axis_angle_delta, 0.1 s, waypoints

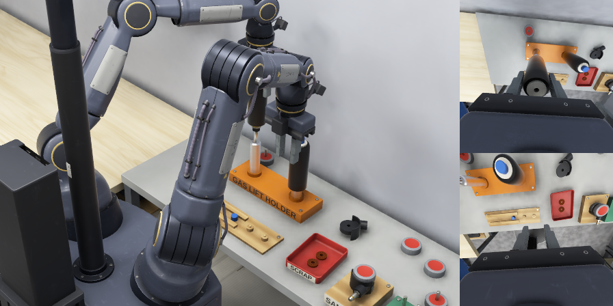R 445 -130 253, 0 0 -100, -1 -100 0, 31. L 561 70 301, 0 0 -100, -1 -100 0, 50. Base. Camera -648 -991 1240, 59 56 -58, 70 -72 1

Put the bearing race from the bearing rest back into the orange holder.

right position: -0.1 -0.1 0.1; rotation: -0.20 0.30 0.93 0.4
left position: -0.1 0.0 -0.6; rotation: -0.11 0.49 0.86 0.4; gripper: 4.0
base: 0.0 0.0 0.0
